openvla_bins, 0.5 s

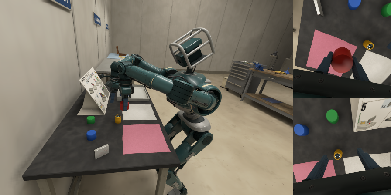R -229 6 886, -24 90 35, -24 -41 88, 78. L -122 46 738, -9 91 40, -31 -40 86, 48. Base. Camera 541, 8 -91 -40

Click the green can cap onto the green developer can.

53 177 112 122 130 147 181 132 122 124 128 126 126 97 128 128 128
